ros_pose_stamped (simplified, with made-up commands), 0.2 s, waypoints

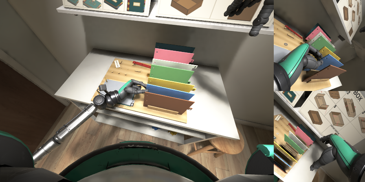R 413 -269 412, 0 0 -100, 100 0 0, 96, tips 15 -12 123, 21 106 124, 4 106 125, -13 107 122, -28 104 102. L 378 -37 129, -14 -99 -6, -99 14 0, 0, tips 15 -40 124, 24 -53 126, 6 -53 126, -10 -40 66, -21 -39 59. Base. Head 1 52. Camera 103 1 525, 55 2 -83, 2 -100 0
right_pose: {position: {x: 0.4129, y: -0.2688, z: 0.4123}, orientation: {x: -0.707, y: -0.707, z: 0.001, w: 0.001}}
right_gripper: {position: 0.0960}
right_thumb: {thumb_x: 0.0150, thumb_y: -0.0120, thumb_z: 0.1231}
right_index: {index_x: 0.0211, index_y: 0.1056, index_z: 0.1242}
right_middle: {middle_x: 0.0040, middle_y: 0.1063, middle_z: 0.1253}
right_ring: {ring_x: -0.0125, ring_y: 0.1067, ring_z: 0.1216}
right_little: {little_x: -0.0281, little_y: 0.1044, little_z: 0.1022}
left_pose: {position: {x: 0.3783, y: -0.0369, z: 0.1290}, orientation: {x: 0.478, y: -0.550, z: 0.451, w: 0.515}}
left_gripper: {position: 0.0000}
left_thumb: {thumb_x: 0.0148, thumb_y: -0.0396, thumb_z: 0.1241}
left_index: {index_x: 0.0238, index_y: -0.0526, index_z: 0.1257}
left_middle: {middle_x: 0.0063, middle_y: -0.0533, middle_z: 0.1256}
left_ring: {ring_x: -0.0097, ring_y: -0.0402, ring_z: 0.0656}
left_little: {little_x: -0.0213, little_y: -0.0394, little_z: 0.0589}
base: {forward: 0.0000, left: 0.0000, turn_left: 0.000}
head: {pan: 0.024, tilt: 0.915}

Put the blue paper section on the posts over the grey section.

right_pose: {position: {x: 0.4126, y: -0.2684, z: 0.4125}, orientation: {x: -0.707, y: -0.707, z: 0.001, w: 0.001}}
left_pose: {position: {x: 0.3816, y: -0.0231, z: 0.1564}, orientation: {x: 0.479, y: -0.551, z: 0.450, w: 0.514}}
left_thumb: {thumb_x: 0.0238, thumb_y: -0.0881, thumb_z: 0.0902}
left_index: {index_x: 0.0167, index_y: -0.0261, index_z: 0.1105}
left_middle: {middle_x: 0.0035, middle_y: -0.0307, middle_z: 0.1090}
left_ring: {ring_x: -0.0097, ring_y: -0.0402, ring_z: 0.0631}
left_little: {little_x: -0.0207, little_y: -0.0394, little_z: 0.0564}
base: {forward: -0.0001, left: 0.0000, turn_left: 0.000}
head: {pan: 0.025, tilt: 0.914}
